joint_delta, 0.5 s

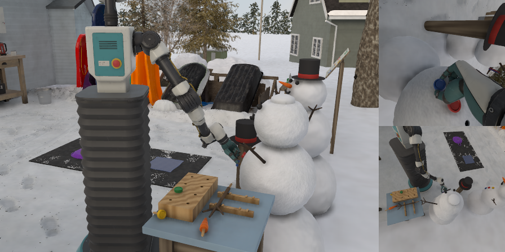R joints -25 34 60 -10 -35 14, 89 -637 702, -52 -57 -64, 84 -22 -49, 18, tips 15 24 124, 16 68 125, 6 45 62, -10 43 56, -22 42 51. Torso joints 460. Base. Camera -1730 -397 1451, 96 1 -28, 1 -100 0

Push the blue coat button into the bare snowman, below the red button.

R512505462506529493485t503518496i502482495m500500500r500500500l500500500 B500500500
